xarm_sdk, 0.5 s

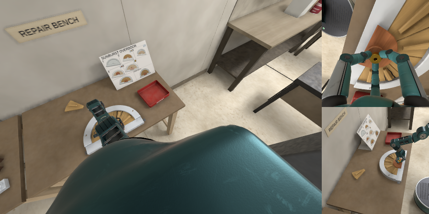R 510 67 910, 2 0 -100, 99 -10 2, 23, tips 0 -19 151, 17 10 152, -18 10 152. Base. Head -37 61. Camera 81 -39 1719, 39 -30 -87, -60 -80 0
arm.set_servo_cartesian([509.7, 67.2, 910.1, 178.7, -0.4, 84.3])
arm.set_gripper_position(131)
arm.move_thumb(0.0, -19.0, 151.4)
arm.move_index(16.9, 9.8, 152.0)
arm.move_middle(-17.8, 10.2, 151.8)
base.move(0.0, 0.0, 0.0)
head.move(-37.2, 60.5)

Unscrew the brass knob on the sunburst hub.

arm.set_servo_cartesian([511.0, 66.8, 910.3, 179.1, 0.7, 152.3])
arm.set_gripper_position(44)
arm.move_thumb(0.0, 5.1, 138.4)
arm.move_index(-15.1, -7.2, 128.9)
arm.move_middle(14.2, -7.7, 128.9)
base.move(-0.1, 0.0, 0.0)
